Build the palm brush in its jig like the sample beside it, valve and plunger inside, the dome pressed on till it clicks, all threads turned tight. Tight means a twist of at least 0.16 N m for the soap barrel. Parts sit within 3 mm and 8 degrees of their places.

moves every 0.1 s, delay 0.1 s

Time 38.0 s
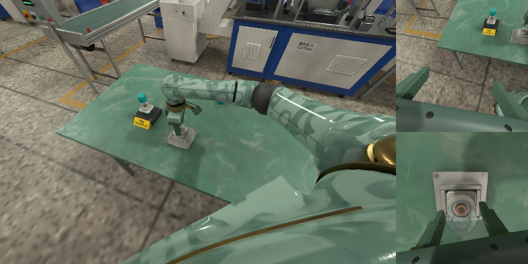C554 R483631346500600500507500400059e553571326 L393544256492573568592531478110e380551168 E474554

R501499500500444500500
R500499500501444500500
R500499500501443501500
R500500500500443501500
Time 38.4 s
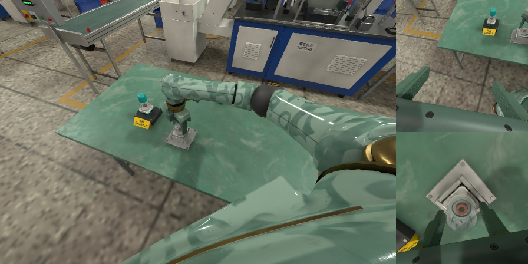C554 R483631346500600500578500437059e553573325 L393544256492573568592531478110e380551168 E474554

R501500500500443500500
R500499499500443500500
R500499499500446501487
R500499499500464501500
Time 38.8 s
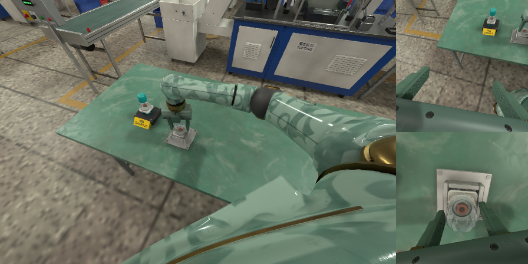C554 R483631346500600499600500505059e553574325 L393544256492573568592531478110e380551168 E474554

R501500500
R500500500500497500500
R500501500
R500501500500500500496
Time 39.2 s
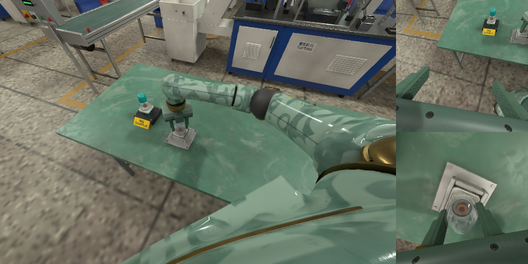C554 R484631346500600499596500526049e553575325 L393544256492573568592531478110e380551168 E474554

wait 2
R500501500500503500500
R500502500500521500500
R500502500500542500500
R500501500500554499500
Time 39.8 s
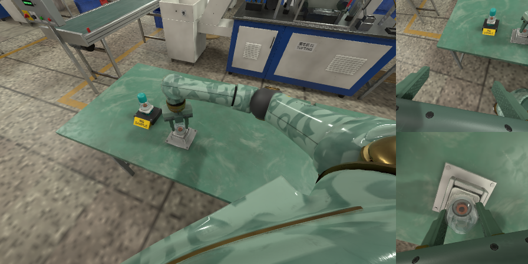C554 R483631346500600499599500515049e553574325 L393544256492573568592531478110e380551168 E474554

R500501500500557499500
R500501500500556499500
R501501500500557499500
R501501499500557499500
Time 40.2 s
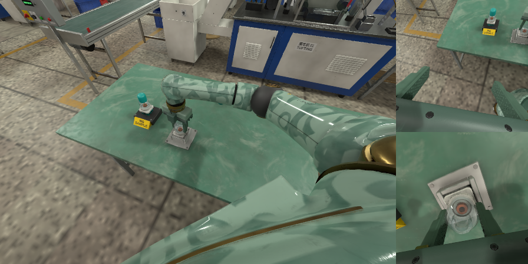C554 R483631346500600500580500441049e553573325 L393544256492573568592531478110e380551168 E474554

R501501499499556499500
R501502499499556499500
R501502499499556499500
R501502499499556499500
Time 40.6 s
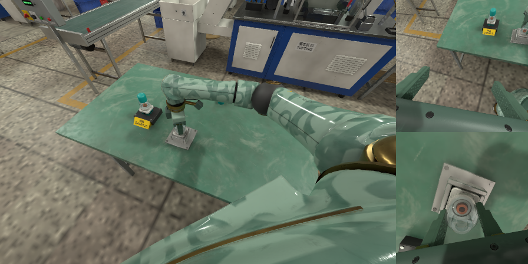C554 R483631347500600501501501400049e553570326 L393544256492573568592531478110e380551168 E474554

R500501499499556500500
R500502498499556500500
R500502498498556500500
R500501498498556500500
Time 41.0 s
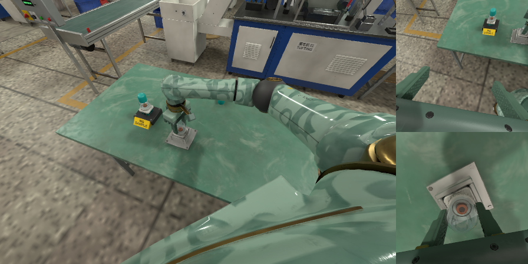C554 R483631347500600501435501424049e553569327 L393544256492573568592531478110e380551168 E474554

R500501498498556500500
R499502498499556500500
R499502498499556500500
R499502498499555500500
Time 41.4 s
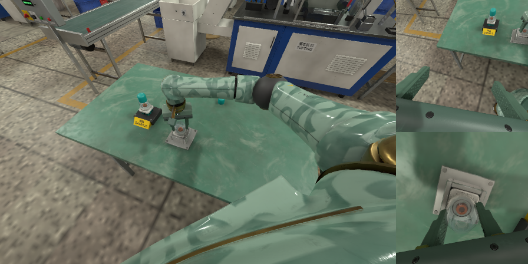C554 R484632347501600501400501496049e553567328 L393544256492573568592531478110e380551168 E474554

R499501498499553501500
R499501498499536501500
R498501497499515501500
R498501498
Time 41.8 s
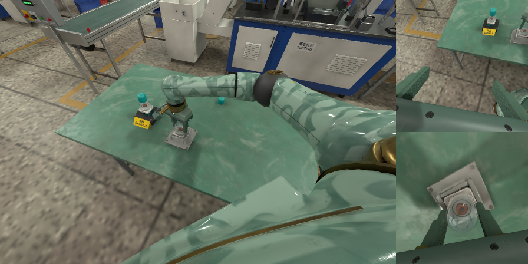C554 R484632347500600500420500560049e553565328 L393544256492573568592531478110e380551168 E474554

R498501498499502500500
hold
hold
R499500498499501500510
R499498498499499501516
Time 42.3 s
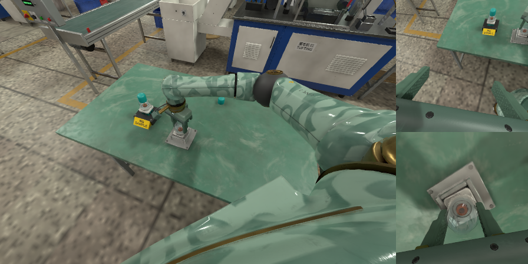C554 R484632347501600500422500563049e553565329 L393544256492573568592531478110e380551168 E474554

R499488499500485501500
R500476501500468500509
R502468502500454500500
R507467505501448500500
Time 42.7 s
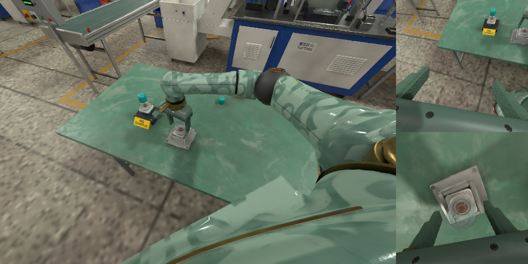C554 R483627346500600500410500544074e554563329 L393544256492573568592531478110e380551168 E474554

R519474514506450500500
R530484524511453500495
R539493531515453498500
R544498535517451495497
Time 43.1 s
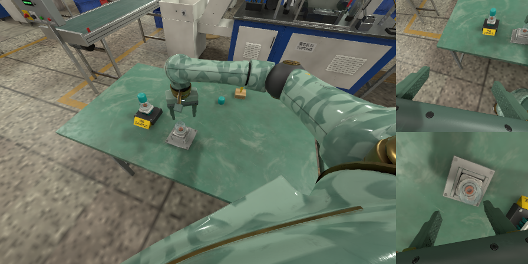C554 R491616352498600508404501473069e562560330 L393544256492573568592531478110e380551168 E474554

R547502536518449491500
R548503537519449488496
R549504538520449485500
R549505538520450481500
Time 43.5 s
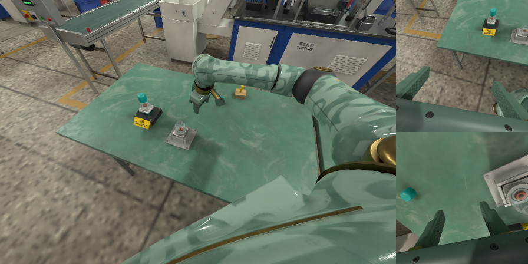C554 R510616367495595531447524419062e581562326 L393544256492573568592531478110e380551168 E474554

R549505538520452476500
R549505538520454472494
R550506538520456469500
R550506537519458466497
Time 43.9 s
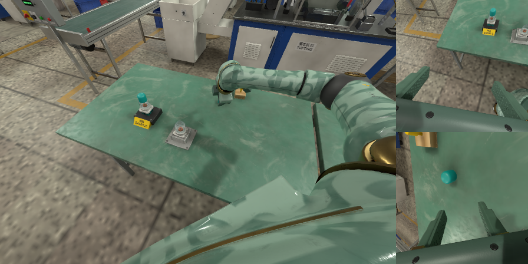C554 R533619386496583556532555422056e599561318 L393544256492573568592531478110e380551168 E474554

R549507536518461463500
R548506536518463461500
R545506533516469462500
R541505529513475464497e503497498
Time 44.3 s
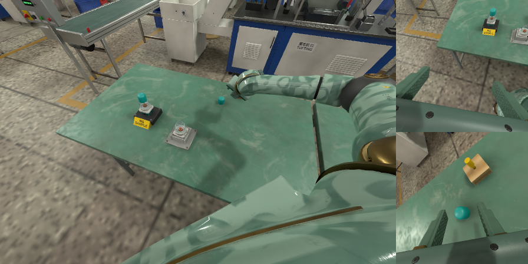C554 R551621399499569572584540464053e604559315 L393544256492573568592531478110e380551168 E474554

R532504522510482471500e500498501
R521502516507488480500
R511502508503494490500
R503500503501498497500
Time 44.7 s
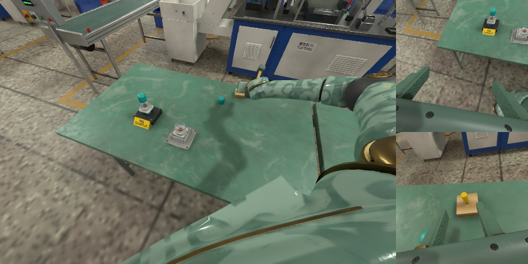C554 R565623409503557582600503494050e605559315 L393544256492573568592531478110e380551168 E474554

hold
hold
hold
R501506510500500500495
R501512520501500500487
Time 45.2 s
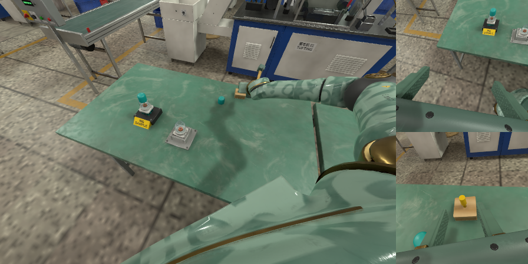C554 R565623410503556583600500496050e605559315 L393544256492573568592531478110e380551168 E474554

R501515526
R501516527500501500495
R501514522
R500510516
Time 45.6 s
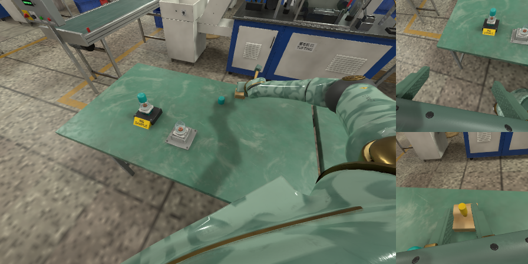C554 R566629420504555583600500495032e596563319 L393544256492573568592531478110e380551168 E474554

R500505508
hold
R501500500
hold
hold
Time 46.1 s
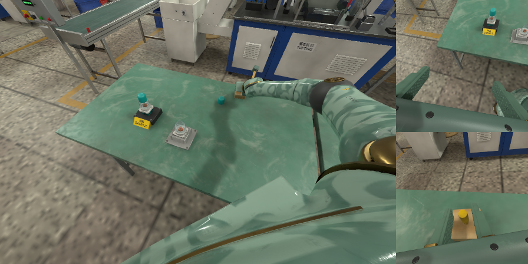C554 R566632425504555583600500495032e590566321 L393544256492573568592531478110e380551168 E474554

R500500500500499500488
R500501501500499500468
hold
hold
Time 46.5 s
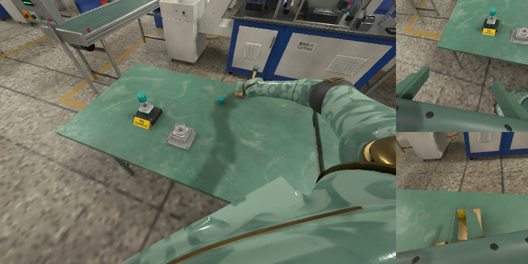C554 R566632425503555583600500496014e590566321 L393544256492573568592531478110e380551168 E474554

hold
R500499500
R500489499
R500477499
R500466500
R497462497
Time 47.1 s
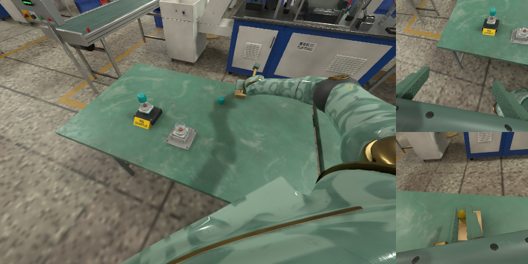C554 R566628425504555583600500496013e592563321 L393544256492573568592531478110e380551168 E474554

R484465485500495500500
R469473470500489500500
R458481460500485500500
R453488456500483500500
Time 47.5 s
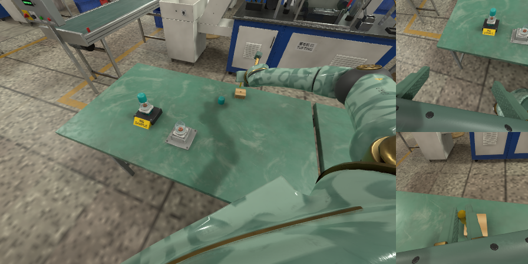C554 R557613416495555583600500506013e603555317 L393544256492573568592531478110e380551168 E474554

R451491454500483500500
R451491453500483500500
R451491453500482501500e506495496
R452491452500482501500e502495499
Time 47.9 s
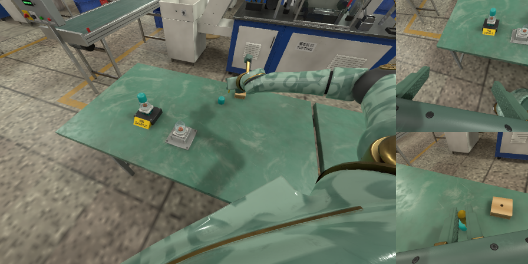C554 R537609397476555580596499530013e607553314 L393544256492573568592531478110e380551168 E474554

R451491452500483501500
R451491453500483500500
R455492456499484500500
R461493461499486500500
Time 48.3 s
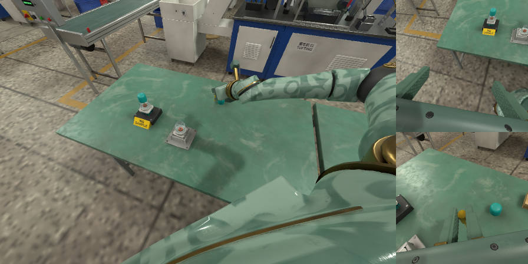C554 R520605379459555573587499549013e607552315 L393544256492573568592531478110e380551168 E474554

R471495470500489501500
R480497480500492501500
R490498490
hold
